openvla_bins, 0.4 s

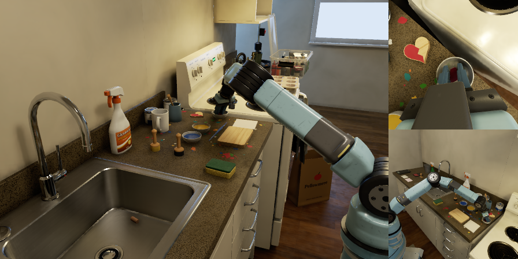R 128 -91 1629, -22 64 73, 89 -19 43, 21. Camera 1507, -1 -92 -40

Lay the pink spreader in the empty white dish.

128 128 129 128 128 128 99
